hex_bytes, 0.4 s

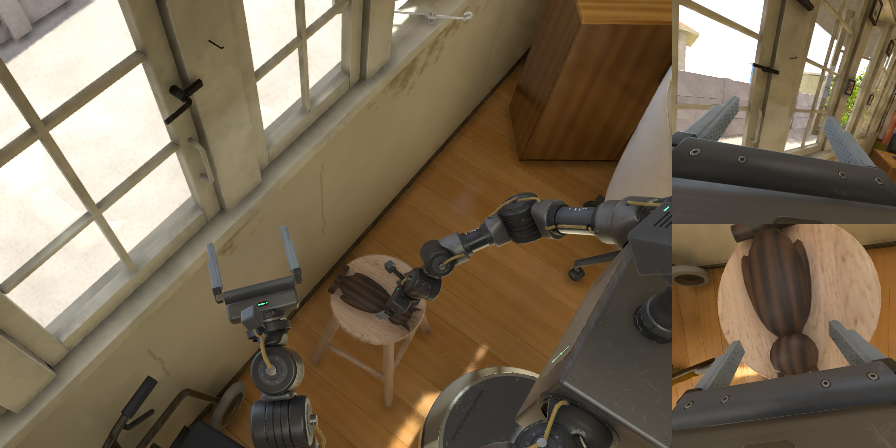R 158 1589 687, -33 92 20, 51 0 86, 110. L -142 848 466, -26 -26 93, 96 0 27, 110. Camera 2117, 0 86 51, 100 0 0

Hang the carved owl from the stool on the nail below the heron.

70F82A8CA80A8007E52E9800800800800800800000
